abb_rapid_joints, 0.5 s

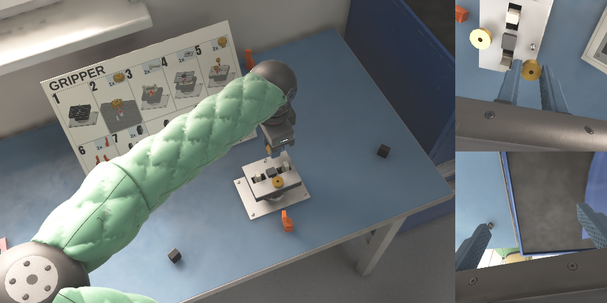R joints 112 54 -91 96 -76 105 -136, 774 -355 364, 0 0 -100, 0 -100 0, 110. L joints 115 39 -117 114 104 -73 151, 695 126 131, 0 0 -100, 99 -13 0, 24. Torso joints 520. Camera 257 397 969, 49 -19 -85, -48 -88 -8
T_ROB_R: MoveAbsJ [111.8,54.2,-90.6,96.2,-75.5,105.3,-136.1], vmax, fine, tool0;
T_ROB_R: g_MoveTo 110.0;
T_ROB_L: MoveAbsJ [115.2,39.5,-116.8,114.5,103.6,-73.0,151.1], vmax, fine, tool0;
T_ROB_L: g_MoveTo 23.6;
Set_torso [519.6];

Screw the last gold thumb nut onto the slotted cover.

T_ROB_R: MoveAbsJ [111.8,54.3,-90.6,96.1,-75.5,105.2,-136.2], vmax, fine, tool0;
T_ROB_L: MoveAbsJ [115.4,40.9,-117.6,114.8,103.0,-72.8,157.3], vmax, fine, tool0;
T_ROB_L: g_MoveTo 0.0;
